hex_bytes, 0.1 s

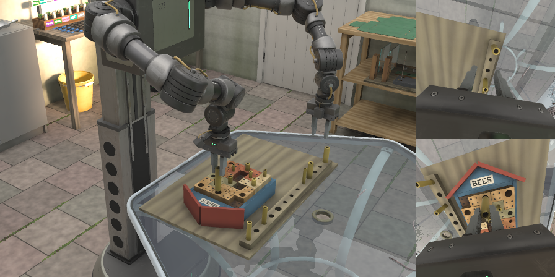R 41 878 1427, 0 100 0, -81 0 59, 20. L 424 885 1710, 0 100 0, 81 0 -59, 39. Base. Camera 1772, 0 47 88, 100 -1 0

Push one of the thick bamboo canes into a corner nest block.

800800800800800800FFF859838881800800800A5C800800800
